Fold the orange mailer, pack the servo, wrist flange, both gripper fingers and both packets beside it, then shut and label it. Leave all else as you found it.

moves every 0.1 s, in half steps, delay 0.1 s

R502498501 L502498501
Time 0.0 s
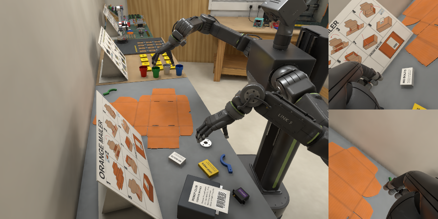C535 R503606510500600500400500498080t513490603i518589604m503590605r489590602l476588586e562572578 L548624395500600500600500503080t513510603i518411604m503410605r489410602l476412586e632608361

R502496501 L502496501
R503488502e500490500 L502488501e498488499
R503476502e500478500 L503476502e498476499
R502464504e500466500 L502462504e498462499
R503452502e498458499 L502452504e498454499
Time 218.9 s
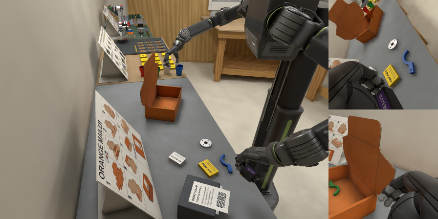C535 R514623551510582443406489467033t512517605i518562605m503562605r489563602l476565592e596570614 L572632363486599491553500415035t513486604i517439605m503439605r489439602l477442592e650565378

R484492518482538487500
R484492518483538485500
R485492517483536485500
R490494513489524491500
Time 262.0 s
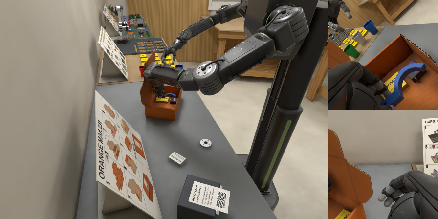C535 R509620555499571429400500502033t512517605i518562605m503562605r489563602l476565592e597567616 L499645497500600500487500401008t513473604i518452605m503452605r489457603l477456592e545583425

L502564497
L502548497t500488496i500508497m501504499
L502526497t500496499i500503499m500501500
Lt500501500i500499500m500499500l500499500
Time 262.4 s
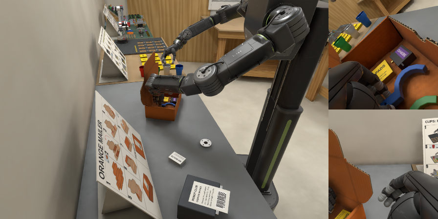C535 R509620555499571429400500502033t512517605i518562605m503562605r489563602l476565592e597567616 L498658497500600500487500401008t513473604i518452605m503452605r489457603l477456592e547588431

Lt500501500i500498500r500498500l500498500
Lt500501500i500498500m500498500r500497500l500497500
Lt500502500i500498500m500498500r500496500l500497500
Lt500504500i500495500m500494500r500493500l500495500
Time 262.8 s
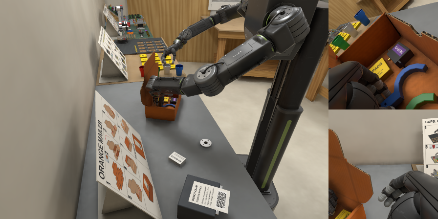C535 R509620555499571429400500502033t512517605i518562605m503562605r489563602l476565592e597567616 L499659497500600500487500401012t512475604i518450605m503450605r489455603l477454592e547588432

Li500495500r500491500l500490500
Lt500501500r500491500
Ll500494500
Ll500497500
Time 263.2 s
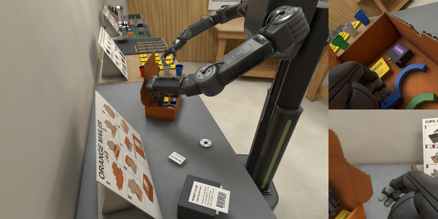C535 R509620555499571429400500502033t512517605i518562605m503562605r489563602l476565592e597567616 L499659497500600500487500401021t512478604i518445605m503444605r489446603l477445592e547588432

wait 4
L502498497
hold
hold
L502498497
hold
hold
L504476498
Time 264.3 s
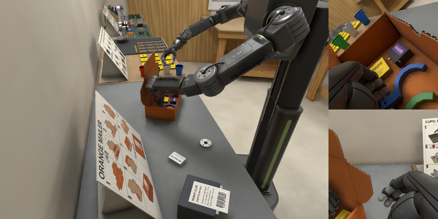C535 R509620555499571429400500502033t512517605i518562605m503562605r489563602l476565592e597567616 L498659497500600500487500401021t512478604i518444605m503444605r489443603l477442592e547588432

L503452499
L501432498
L502422497
L502414497e483462466
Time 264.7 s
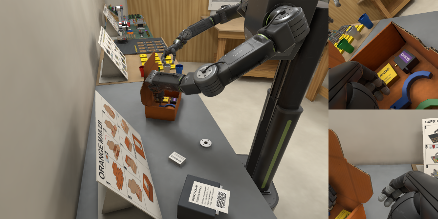C535 R509620555499571429400500501033t512517605i518562605m503562605r489563602l476565592e597567616 L498651497499600500487500401021t512478604i518444605m503444605r489443603l477442592e547586428

L504414498
L503438499
L503468499
hold
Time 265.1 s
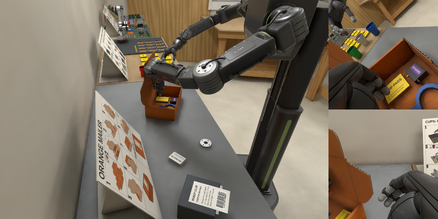C535 R509620555499571429400500501033t512517605i518562605m503562605r489563602l476565592e597567616 L499638497499600500487500401021t512478604i518444605m503444605r489443603l477442592e544580422

hold
hold
hold
Le490482501
Le482464499
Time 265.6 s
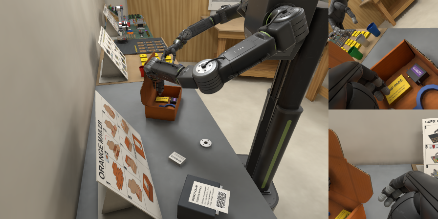C535 R509620555499571429400500502033t512517605i518562605m503562605r489563602l476565592e597567616 L499638497500600500487500401021t512478604i518444605m503444605r489443603l477442592e544580422

Le475450499
Le476448502
Le476446504
hold
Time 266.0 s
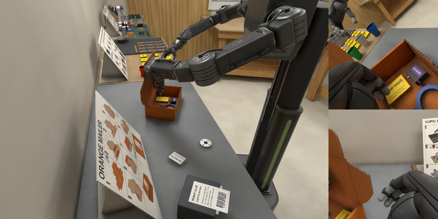C535 R509620555499571429400500502033t512517605i518562605m503562605r489563602l476565592e597567616 L499638497500600500487500401021t512478604i518444605m503444605r489443603l477442592e540572421

hold
hold
hold
L503476483500490500500t500501500i500498500m501498500r500499500l500498500e498476480
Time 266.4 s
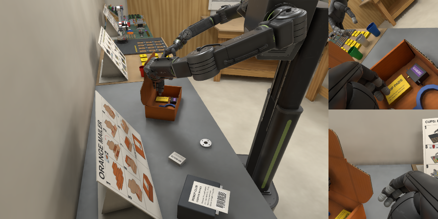C535 R509620555499571429400500501033t512517605i518562605m503562605r489563602l476565592e598567616 L499638497500600500487500401021t512478604i518444605m503444605r489443603l477442592e538567421

L504458470500478500500t500503500i500497500m501497500r500498500l500497500
L507460453500466500500i500497500m500497500r500497500l500497500
L509476447500460500500
L509490442501458498500t500503500i500497500m500497500r500497500l500497500
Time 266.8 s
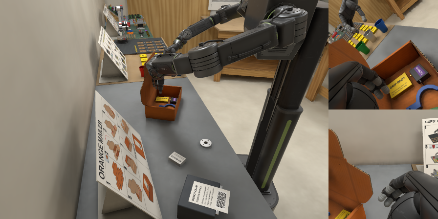C535 R509620555499571429400500501033t512517605i518562605m503562605r489563602l476565592e597567616 L499632491499600500502500400026t512480604i518441605m503441605r489441603l477439592e539562415

L509496442501456498500m500498500
L509500442500456500500t500504500i500496500m500496500r500496500l500496500e518466450
L509498442500456500500i500498500m500498500r500498500l500498500e517462457
L509498442500456500500t500504500i500496500m500496500r500496500l500497500e517464461
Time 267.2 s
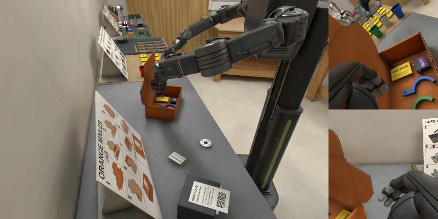C535 R509620555499571429400500501033t512517605i518562605m503562605r489563602l476565592e597567616 L500631481499600500529500404033t512483604i518438605m503437605r489437603l477435592e542556404

L511498443501456498500i500498500m500498500r500498500e518472462
L511500443501456498500t501504500i500496500m500496500r500496500l500496500e526488457
L511498443501456498500t501502500i500498500m500498500r500498500l500498500
L511498443500456500500t500504500i500496500m500497500r500496500l500496500
